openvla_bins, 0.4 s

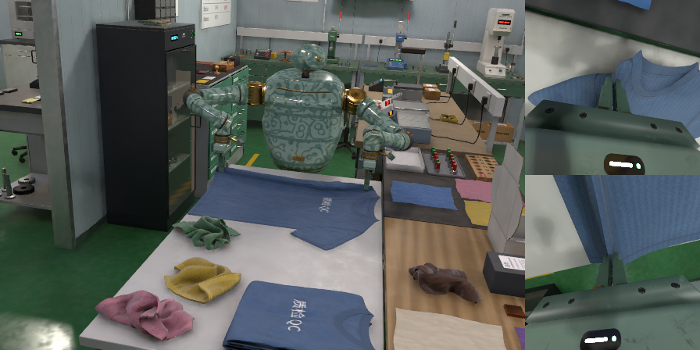R -176 -24 2211, -5 95 29, -20 28 -94, 4. L 425 47 2104, -6 95 30, -21 28 -94, 4. Base. Camera 1599, 5 -94 -34

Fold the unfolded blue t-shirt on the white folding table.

129 85 108 106 125 133 0 130 86 108 105 126 133 2 128 128 128
